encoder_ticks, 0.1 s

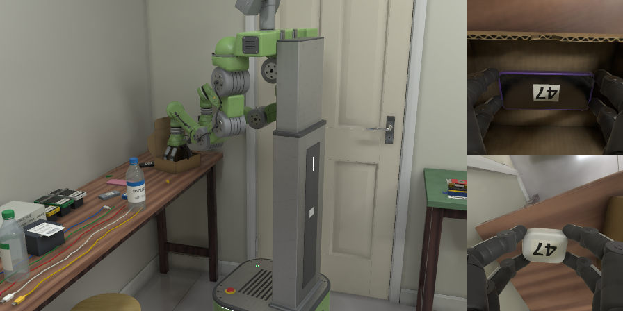R joints 0 -26 80 60 117 151 34, 461 -197 79, 1 0 -100, 11 99 0, 38, tips 19 -27 146, 18 27 146, -18 27 146, -18 -26 146. L joints -26 6 42 61 126 140 55, 501 -7 18, -1 0 -100, 11 99 0, 105, tips 19 62 148, 18 -59 147, -18 -59 147, -18 62 147. Torso joints 609. Base. Camera -864 1759 704, 49 -82 -28, -86 -51 -1
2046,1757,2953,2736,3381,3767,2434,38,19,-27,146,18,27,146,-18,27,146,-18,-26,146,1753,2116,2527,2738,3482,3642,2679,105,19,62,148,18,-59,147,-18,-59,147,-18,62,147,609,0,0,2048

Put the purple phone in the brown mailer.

2046,1757,2953,2736,3381,3767,2434,23,18,-16,143,22,13,142,-14,13,142,-15,-14,143,1754,2115,2524,2742,3485,3637,2682,107,19,64,148,18,-60,147,-18,-62,147,-18,64,147,609,0,0,2048
